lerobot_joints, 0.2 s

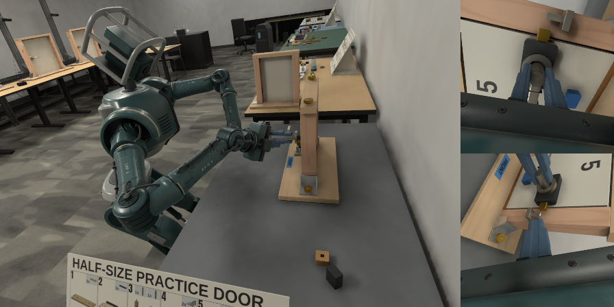R joints 44 74 -38 120 81 -40 -87, 510 -235 956, 69 55 -47, 37 29 88, 0. L joints 97 1 -124 93 -10 -68 36, 579 -118 913, 91 -42 0, 1 2 -100, 20. Torso joints 277. Base. Camera 377 -1032 1378, -2 88 -48, 99 -5 -14
{"right_j1.pos": 43.9, "right_j2.pos": 73.9, "right_j3.pos": -37.7, "right_j4.pos": 120.3, "right_j5.pos": 81.1, "right_j6.pos": -40.0, "right_j7.pos": -87.3, "right_grip.pos": 0, "left_j1.pos": 96.7, "left_j2.pos": 1.2, "left_j3.pos": -123.7, "left_j4.pos": 92.7, "left_j5.pos": -9.6, "left_j6.pos": -67.7, "left_j7.pos": 35.7, "left_grip.pos": 18, "t1.pos": 277.0, "forward.pos": 0.0, "left.pos": 0.0, "turn_left.pos": 0.0}

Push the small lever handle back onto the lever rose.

{"right_j1.pos": 43.9, "right_j2.pos": 73.9, "right_j3.pos": -37.7, "right_j4.pos": 120.3, "right_j5.pos": 81.1, "right_j6.pos": -40.0, "right_j7.pos": -87.3, "right_grip.pos": 0, "left_j1.pos": 96.7, "left_j2.pos": 1.1, "left_j3.pos": -123.6, "left_j4.pos": 92.1, "left_j5.pos": -9.6, "left_j6.pos": -67.4, "left_j7.pos": 35.7, "left_grip.pos": 0, "t1.pos": 277.0, "forward.pos": 0.1, "left.pos": 0.0, "turn_left.pos": 0.0}
